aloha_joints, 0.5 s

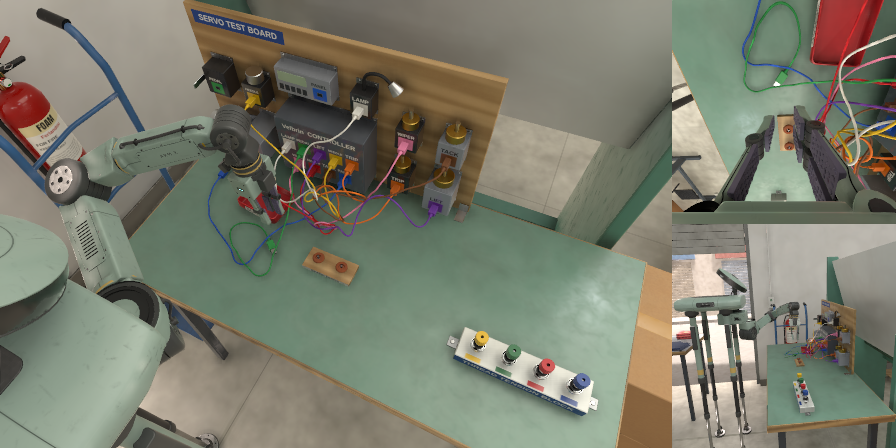R joints -62 101 65 120 -117 -99 29, 596 -31 166, -1 -14 -99, 100 -5 0, 24. Torso joints 598. Base. Camera 143 -494 1008, 48 30 -83, 45 -89 -6
[-1.090, 1.763, 1.127, 2.101, -2.044, -1.720, 0.498, 0.20, 0.598, 0.000, 0.000, 0.000]

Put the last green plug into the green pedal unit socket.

[-1.118, 1.679, 1.258, 2.091, -1.958, -1.733, 1.205, 0.20, 0.598, 0.000, 0.000, 0.000]
